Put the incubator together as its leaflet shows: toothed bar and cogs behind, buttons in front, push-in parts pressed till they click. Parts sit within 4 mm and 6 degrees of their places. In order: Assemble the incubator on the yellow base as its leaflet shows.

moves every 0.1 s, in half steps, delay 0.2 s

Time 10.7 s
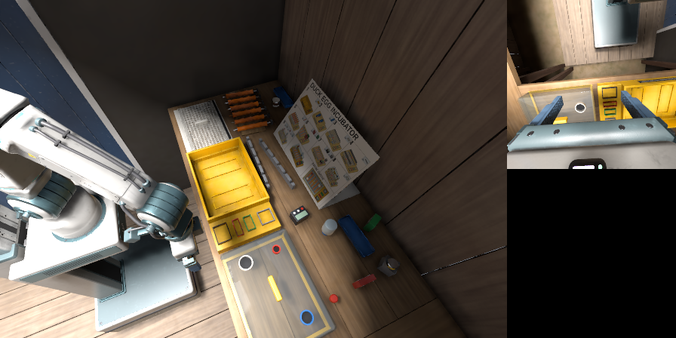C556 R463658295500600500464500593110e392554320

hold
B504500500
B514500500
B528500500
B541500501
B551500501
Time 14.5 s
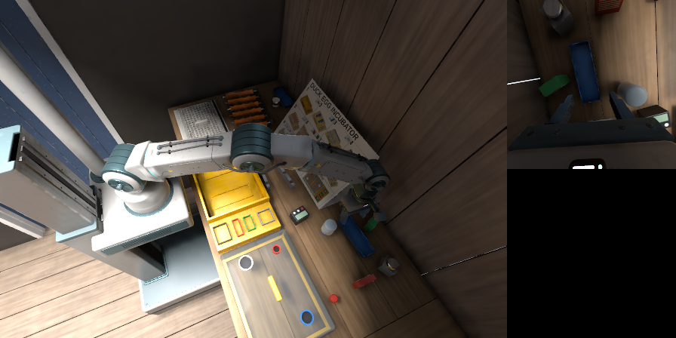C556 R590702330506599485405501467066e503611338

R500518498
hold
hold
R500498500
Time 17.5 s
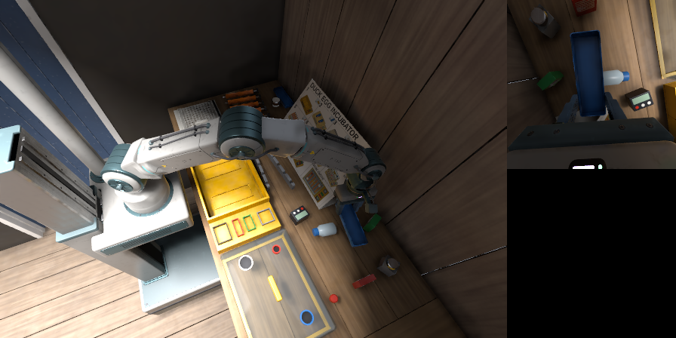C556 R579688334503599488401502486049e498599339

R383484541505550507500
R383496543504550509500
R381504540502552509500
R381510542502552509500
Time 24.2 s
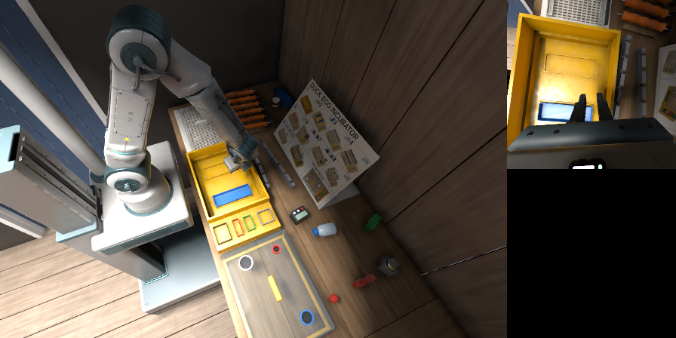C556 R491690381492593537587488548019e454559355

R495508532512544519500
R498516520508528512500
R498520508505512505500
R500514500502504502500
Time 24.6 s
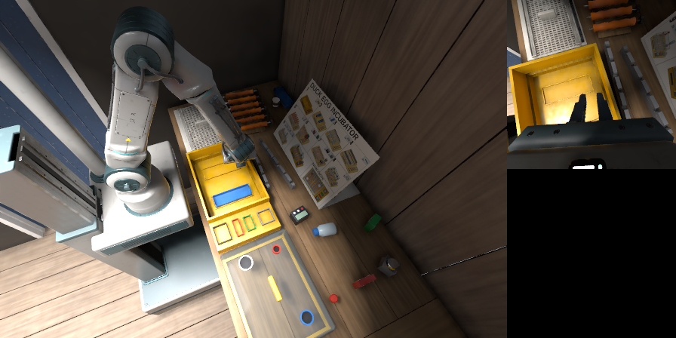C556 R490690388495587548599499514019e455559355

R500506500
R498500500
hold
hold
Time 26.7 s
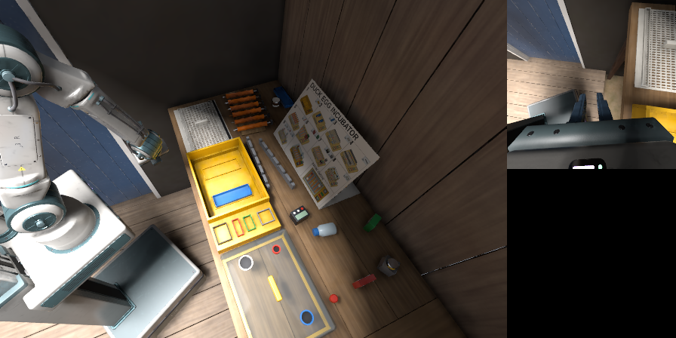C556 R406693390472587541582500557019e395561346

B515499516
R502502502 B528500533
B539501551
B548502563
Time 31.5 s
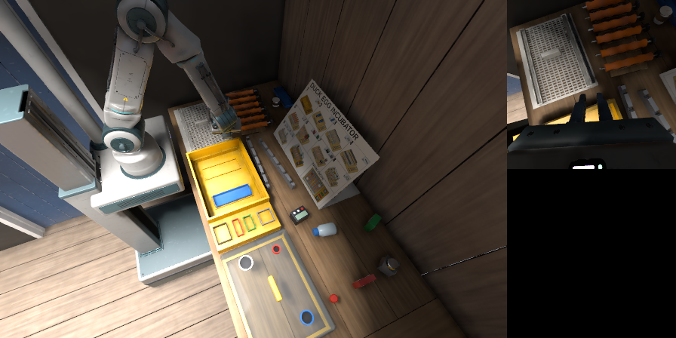C556 R477693424495587549600500510019e446561391

R536506551
R553508577500496500500
R561508589500494500500
R566508596500492500500
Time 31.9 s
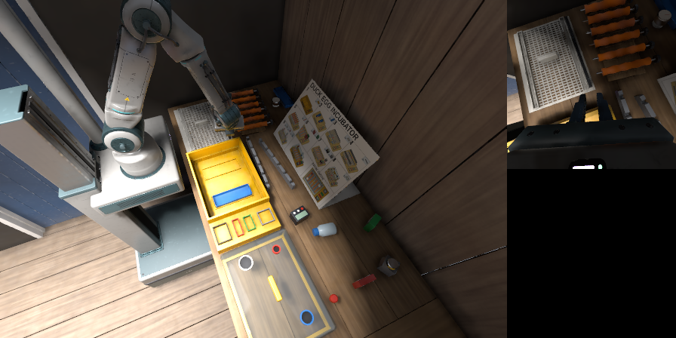C556 R480693429495587549599500511019e448563393

R567510598500492498500
R567510598500490498500
R568510596500490498500
R568510596502492500500
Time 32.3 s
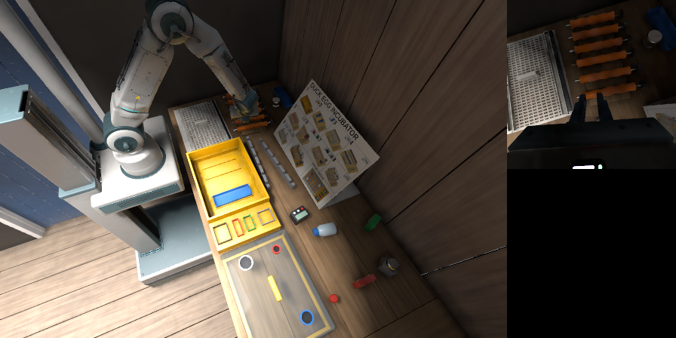C556 R494695449492587549599500516019e456570404

R568510596502492500500
R568510596500490498500
R568510596500490498500
R568510594502492498500
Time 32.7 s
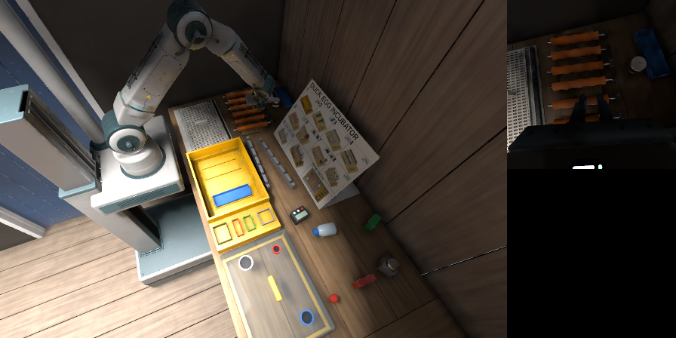C556 R509698470488587548597501523019e463581417

R568510594502492498500
R570510595502492498500
R568512594502494500500
R561522580502496500500
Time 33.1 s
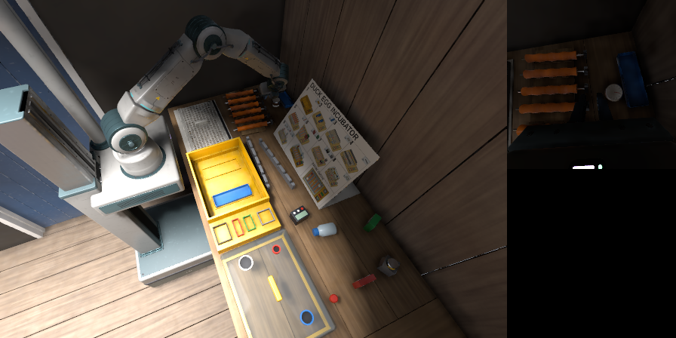C556 R524700490485587547595500531019e470597429

R548532563502496498500
R527534534
R512530513
R504516501
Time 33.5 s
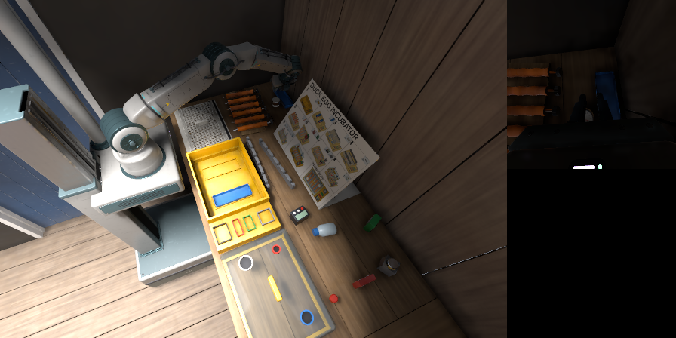C556 R536704508482587547594500535019e476623437

R502506498500500500500
hold
hold
hold
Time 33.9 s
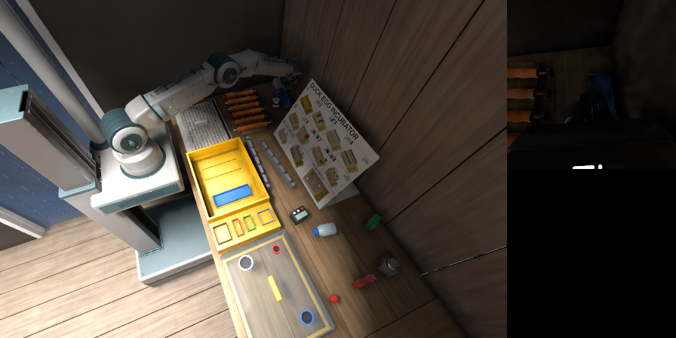C556 R537709510482586547594500535019e477629438

hold
R498514498500498500500
R497528497500496500500
R498530498
R500520500
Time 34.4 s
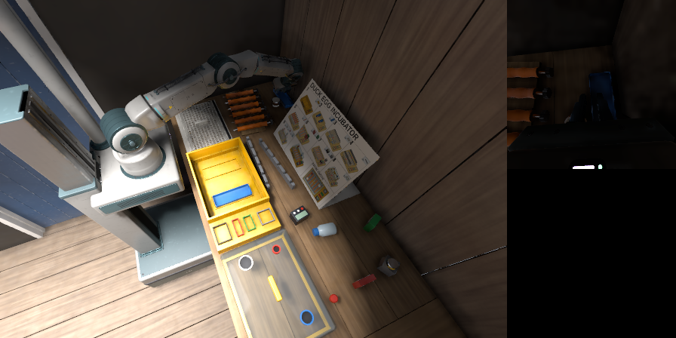C556 R537710509482586547593500536019e478630438

hold
hold
hold
R500500498500500500481
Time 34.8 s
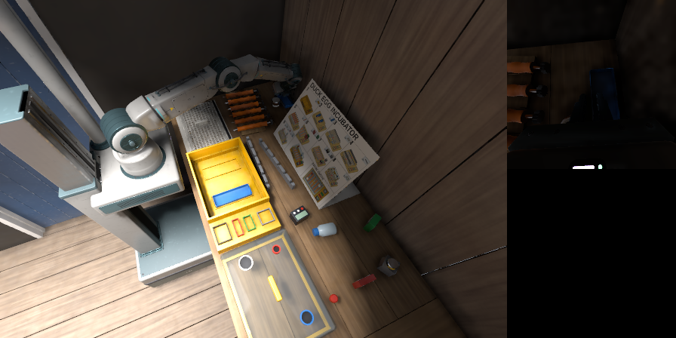C556 R537714509481586547593500537019e478633438

hold
hold
hold
hold
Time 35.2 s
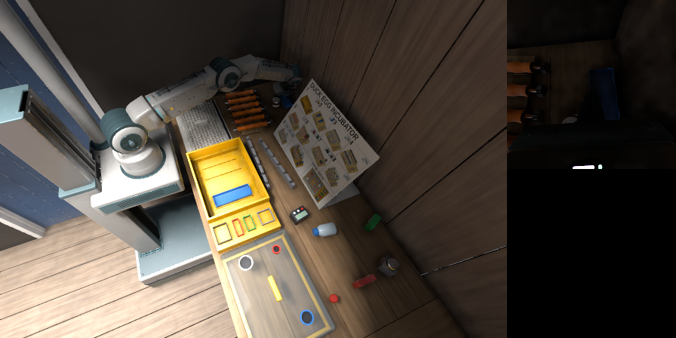C556 R537714509481586547593500537002e478633438

hold
R498478500
R498452498498496498500
R494416491497488495500
R488392479493480494500
R480382461493474492500
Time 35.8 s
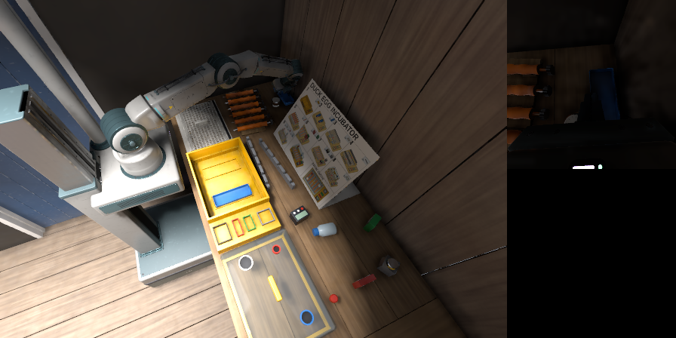C556 R537708509481587546592499539002e478629438

R467392442491470492500
R455412421491468492500
R447432405490466492500
R441454393490464492500
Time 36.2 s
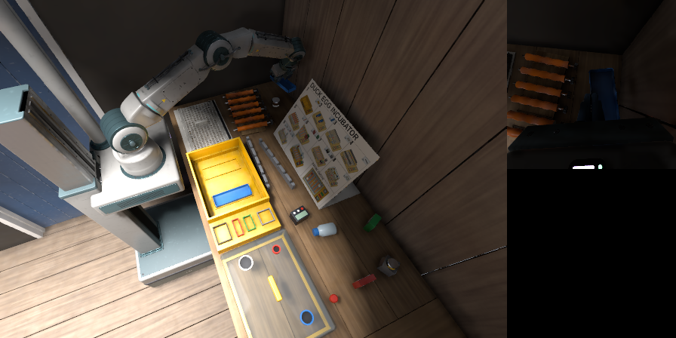C556 R531684499479590537583496556002e473609435

R438474387489462494500
R437492382489460496500e457428462
R435502382488458498500e458438465
R435512382490458498500e465448464
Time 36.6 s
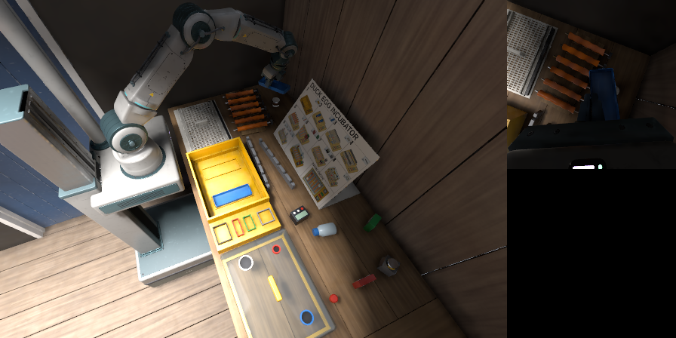C556 R519676476476594525565496576002e463586426

R437518382490458500500
R437524382490456500500
R437526384491456502500
R437528384491458504500
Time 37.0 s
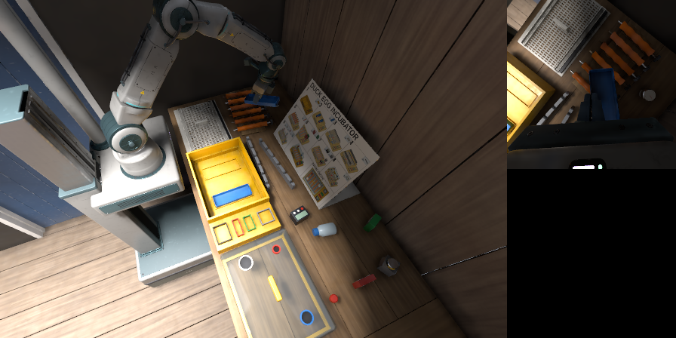C556 R505679451472595511539501592002e455574418

R439530385491458504500
R439530385493460505500
R437528384492462507500
R437528382492464509500
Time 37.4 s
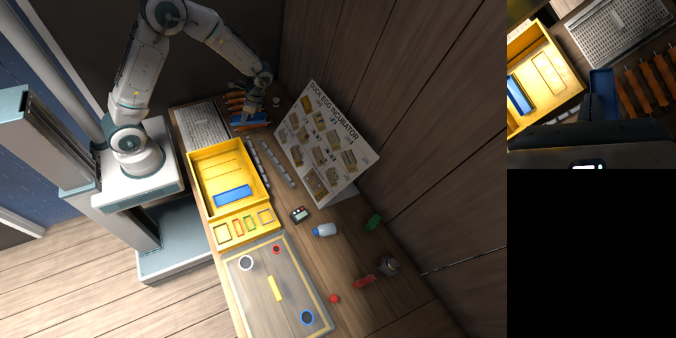C556 R491685427469595496509507599002e450568411

R439528385494464509500
R440534389496468509500
R443540394494470509500
R455556415494476507500
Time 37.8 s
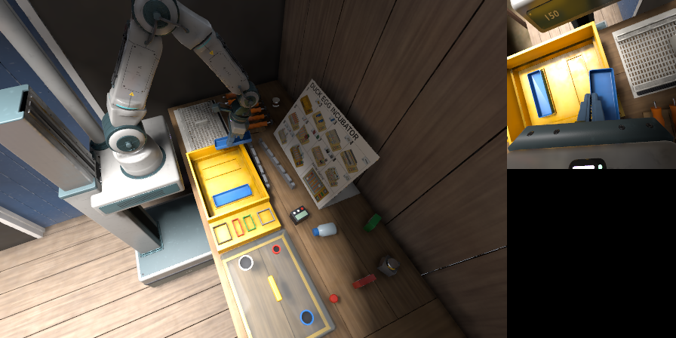C556 R477691403466593484482510598002e447565404

R467564442497482505500
R482556468499488504500
R494540489500494502500
R498520498
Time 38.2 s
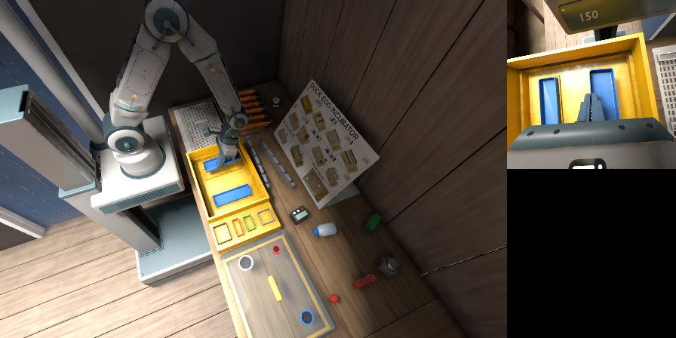C556 R468703386465590476466511593002e453568403

hold
hold
hold
hold
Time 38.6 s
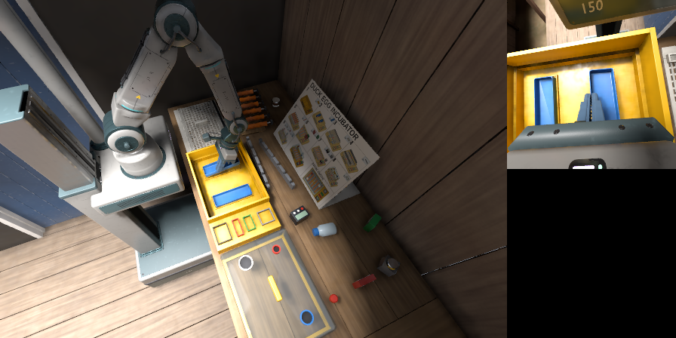C556 R468707386465590475464512593002e458571404

R500504500500500502500
R500510498
R500514498
R500514500
R498508502
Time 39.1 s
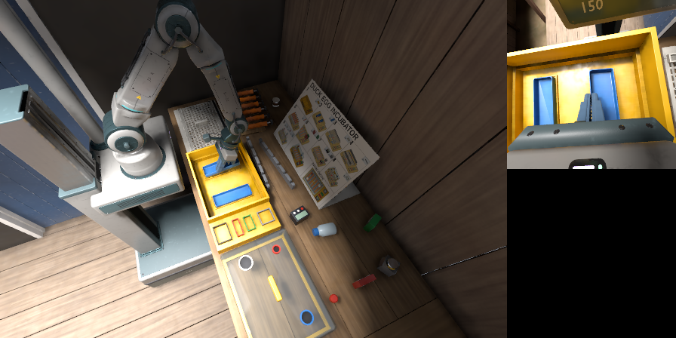C556 R468708386464590475464511593002e459572404

R493502503
R491502504
R491504504503500503500
R496508501508500510500
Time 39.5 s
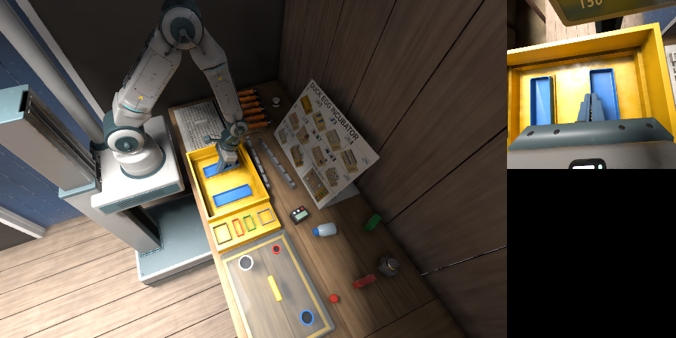C556 R467709386464590475464511593002e460574405

R498512498513500517500
R498512498511500517500
R498510500508500512500
R500506500
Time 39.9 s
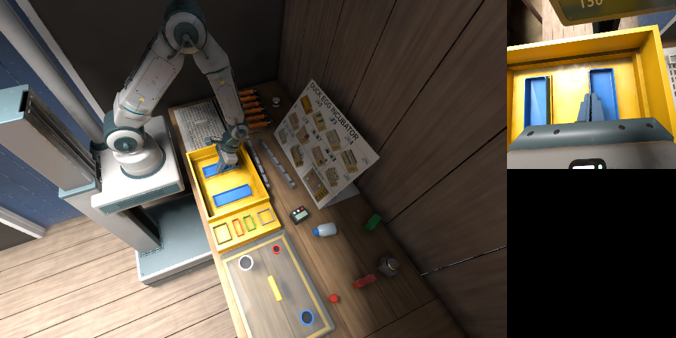C556 R467711386459589480464505593002e464576401

R500506498
hold
hold
hold
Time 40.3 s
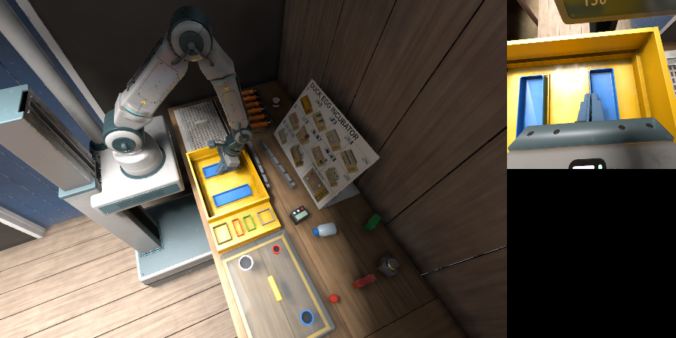C556 R467712386455588483463500593002e466577399

R502504500
hold
hold
hold
R500500500
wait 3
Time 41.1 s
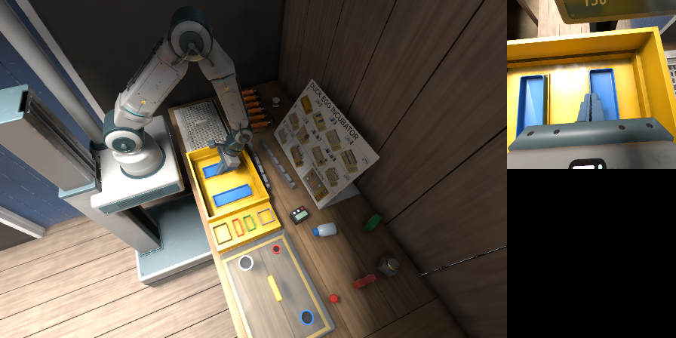C556 R467712386455587483463500593002e466577399

R500500500500500500512
hold
hold
hold
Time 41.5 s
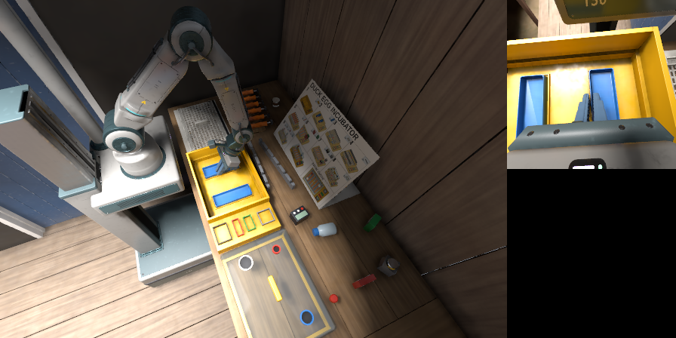C556 R467712386455587483463500593014e466577399

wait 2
R500486500
R502468502
R512448521500506492500
R523436544499512484515
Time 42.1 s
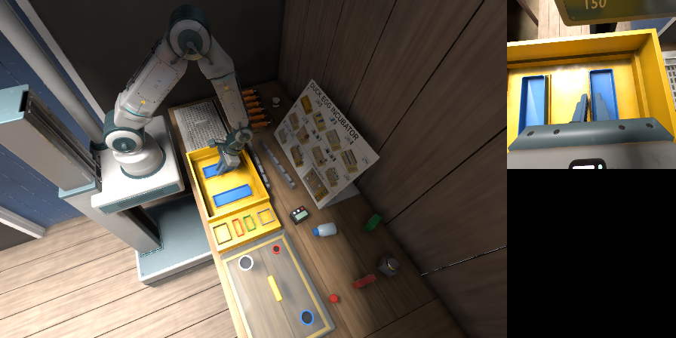C556 R468710386455587483463500593014e466577399

R536440569501518476500
R547454588502524470500
R553462595503528466500
R553464597505528466500
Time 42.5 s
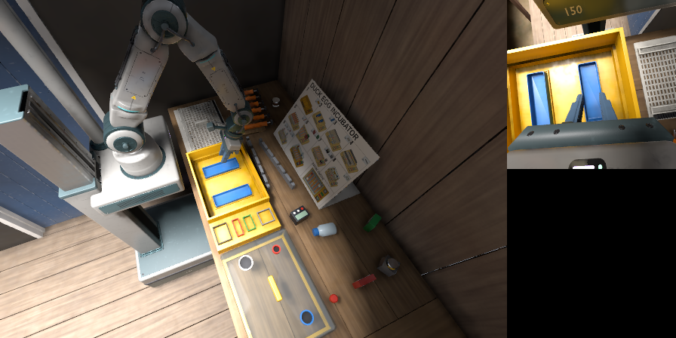C556 R474698397466593487474504596029e453567399

R553462599509528467500
R551466597511528470500
R547482586509524475500
R538500571506518481500
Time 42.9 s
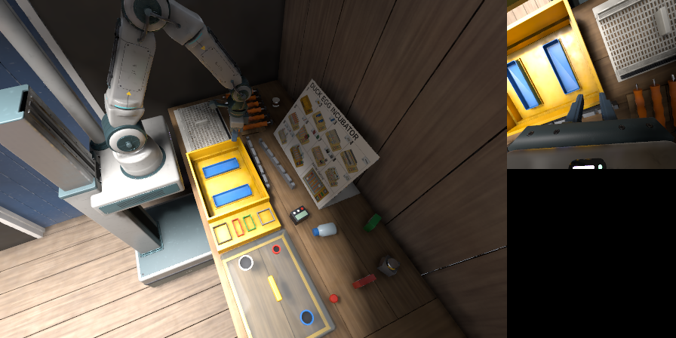C556 R485690418488599496496504600029e443562404

R523514544504510489500
R509520516
R500516500500500498500
R500506498500500498500
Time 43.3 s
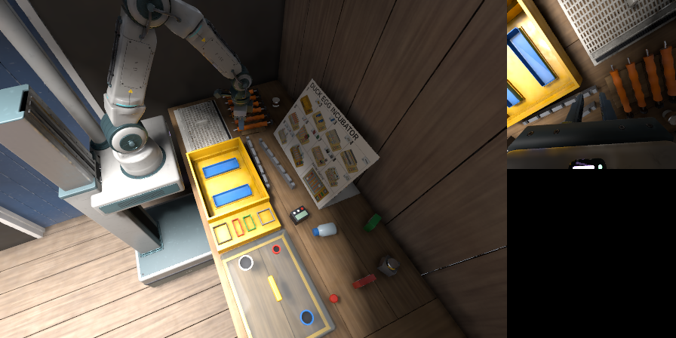C556 R492690431499600500507500600029e441563409

hold
hold
B499500504
B495500515
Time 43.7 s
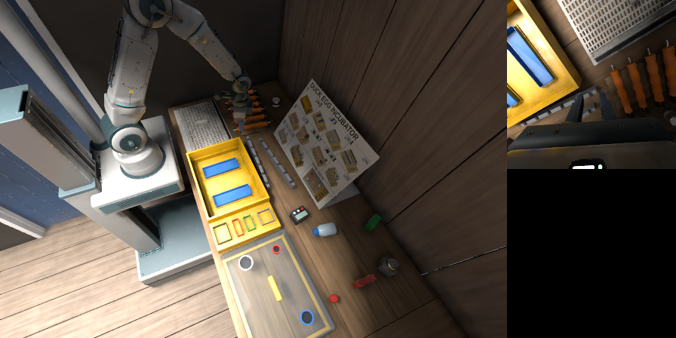C556 R492692430500600500507500600029e442563410

B490500531
B485499548
R498500502 B482499560
R498500502 B479499568
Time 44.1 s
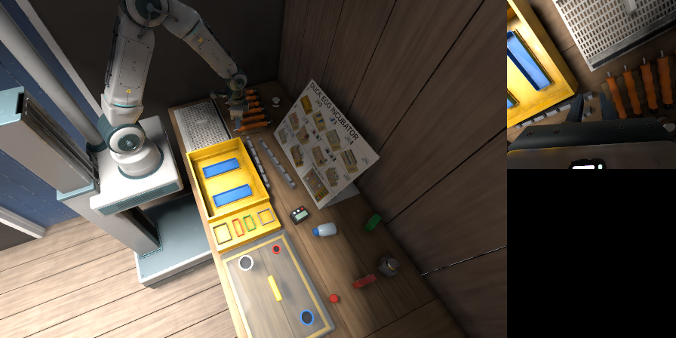C556 R486692435500600501502499600029e439563411

B478498571
B478498572
B479498567
B481499558
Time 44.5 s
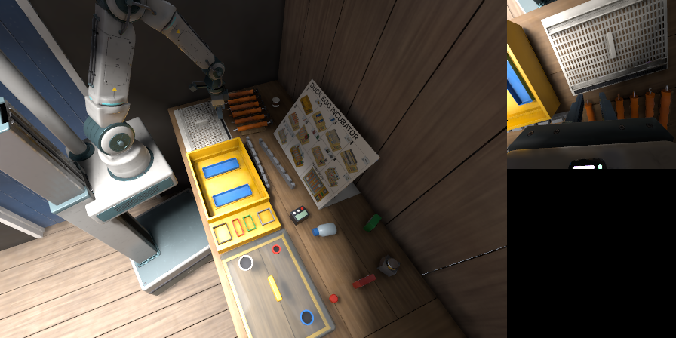C556 R464692450500600501481500598029e424563417

B485499547
B489499533
B494500517
R502500498
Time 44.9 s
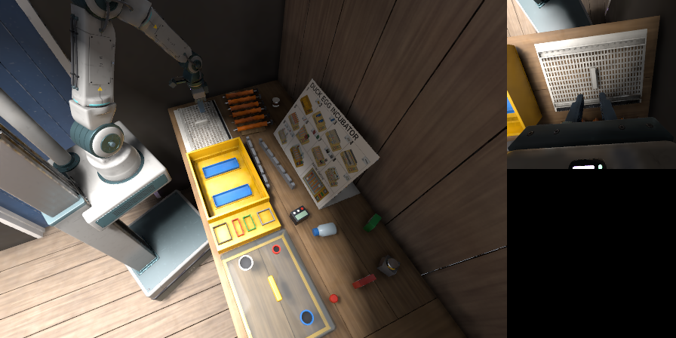C556 R445692459500600501465500594029e409563419

R504500499
hold
hold
hold
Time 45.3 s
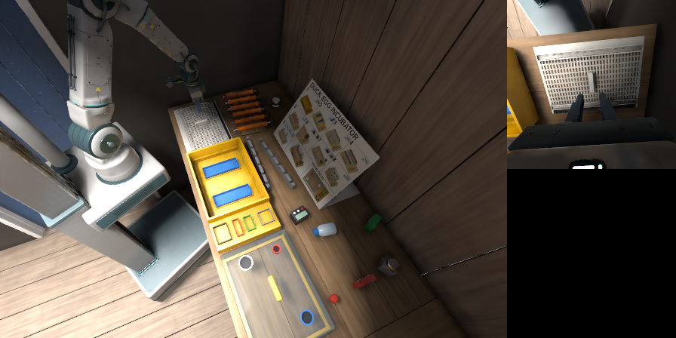C556 R443692459500600500464500593029e406563419

R500508500
R498544500
R496582499
R498596500
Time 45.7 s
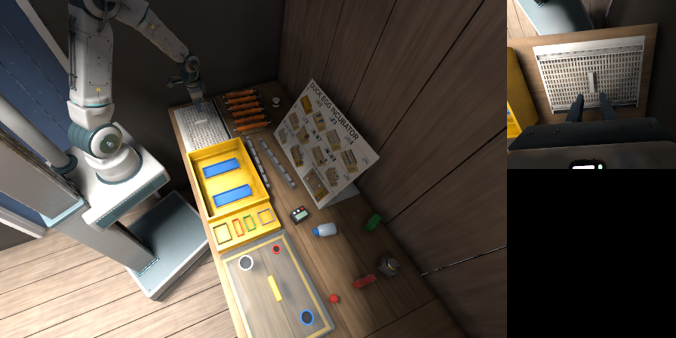C556 R443693459500600501464499593029e407564419

R498588500
R500568500
R500546500
R500522500
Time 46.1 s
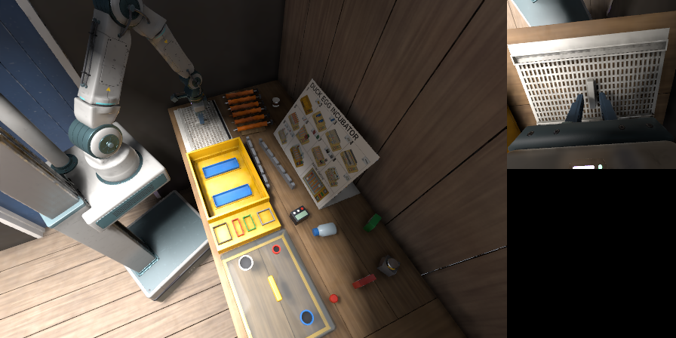C556 R442712459500600500464500593029e415573430

hold
hold
R500498500500500500471
hold
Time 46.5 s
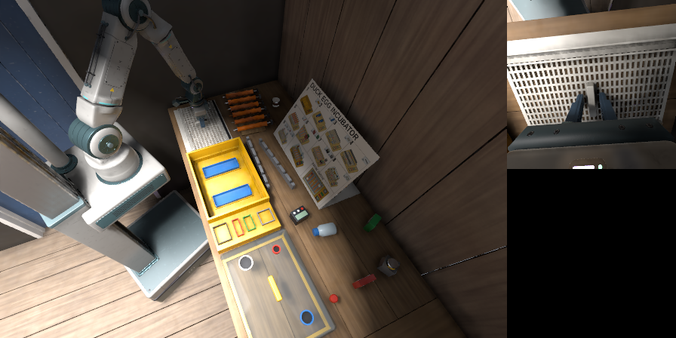C556 R443717459500600500464500593029e418578433

hold
hold
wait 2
R500480498
R501456496
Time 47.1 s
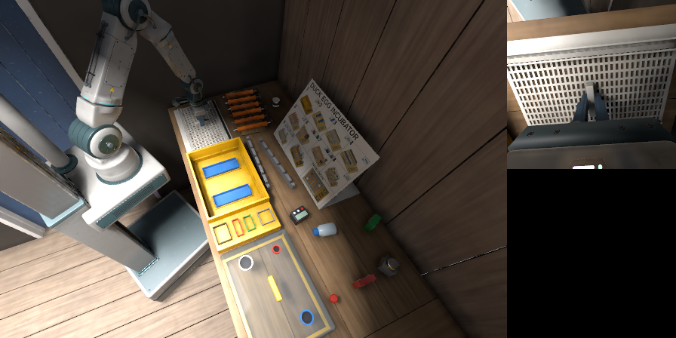C556 R443717459500600500464500593011e418577433

R506424483
R513402466
R525406440500500502500
R536424418
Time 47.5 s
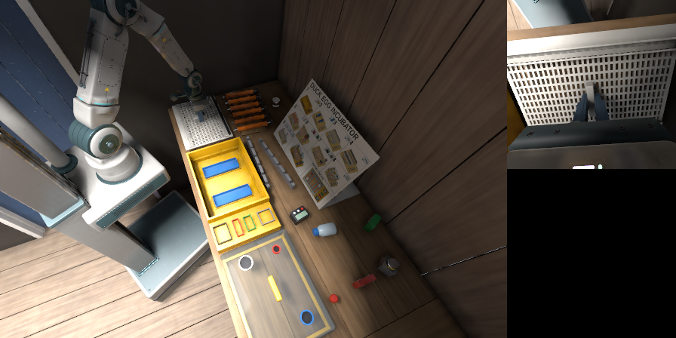C556 R443705457500600500464500593011e414571428

R543446403
R545462395
R546476391500500502500
R548486390
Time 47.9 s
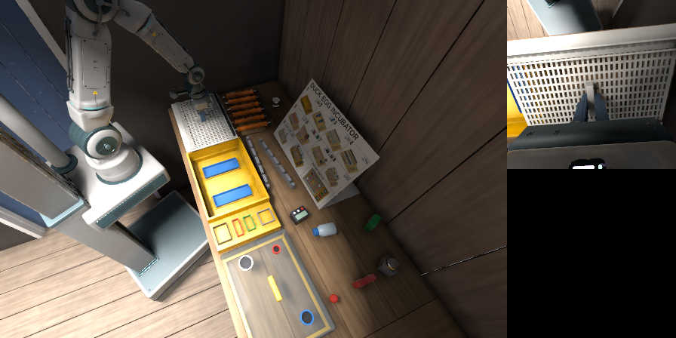C556 R451690439499600501464499593011e410560410

R548492390
R546496389500500502500
R546496389
R548498388
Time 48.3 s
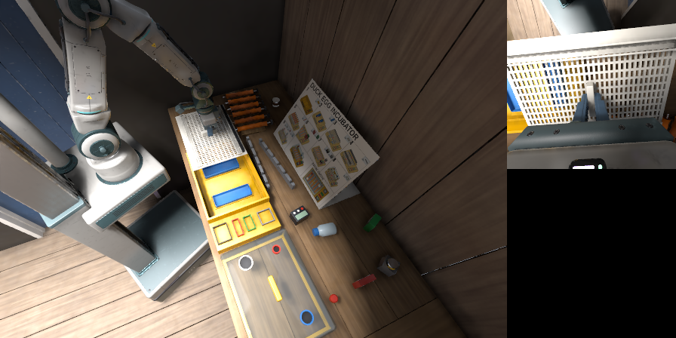C556 R461687415498600501463498593011e413558398

R548498388
R546502391500502502500
R539512404
R533524423
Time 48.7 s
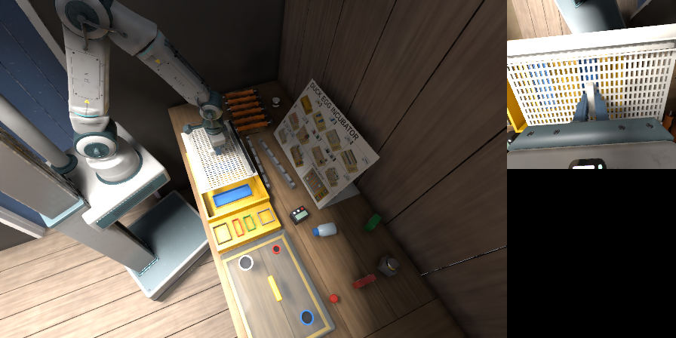C556 R470687391497600501463498593011e418558389

R520530455
R508528483
R500516500
hold
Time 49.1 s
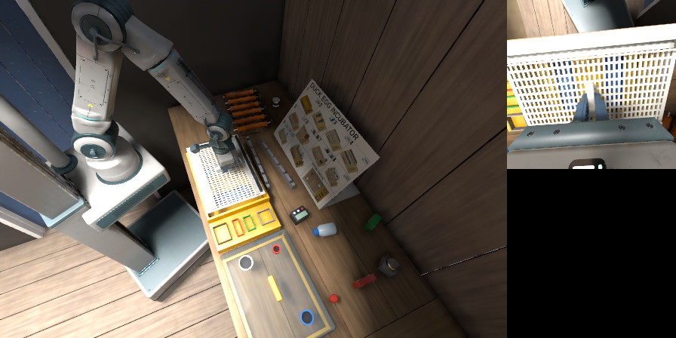C556 R476693377496600501464497593011e427562384

hold
hold
R500498500
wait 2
R500506500
R498512500
R498516500
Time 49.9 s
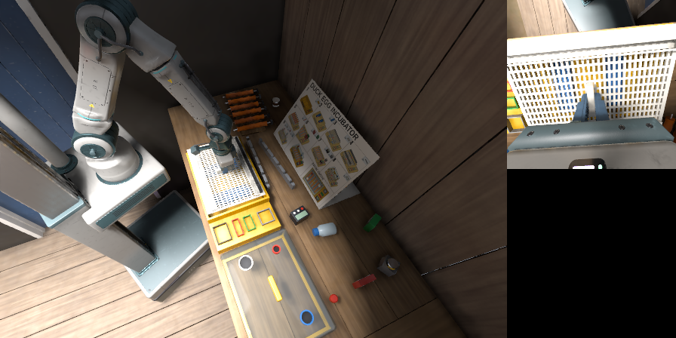C556 R476694377496600501464498593011e429563384

R500514500
R507508497
R513504495
R509510496499500496500
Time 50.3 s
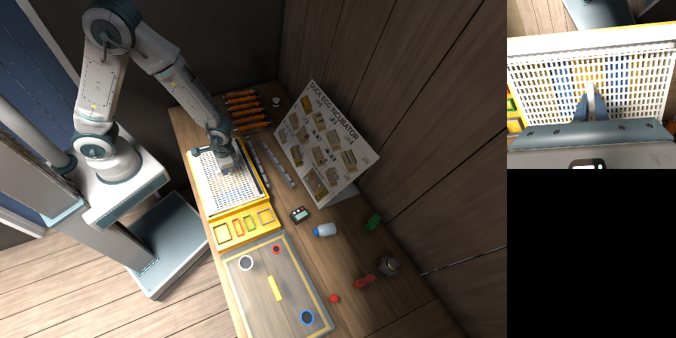C556 R476697377496600501464498593011e431564384

R502518498498500491500
R500530500
R498536502
R498536502
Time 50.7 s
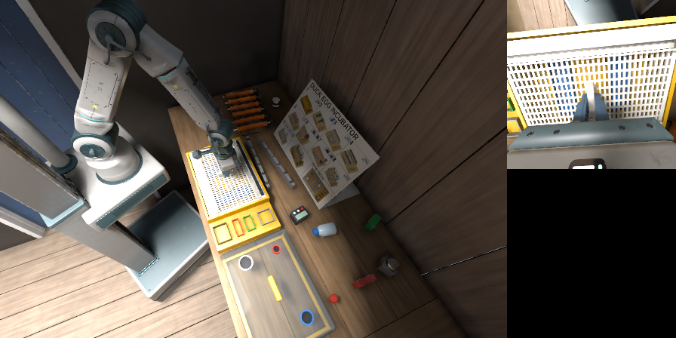C556 R477700376499600500464499593011e433566384

R498530502
R498522500
R500514500
hold
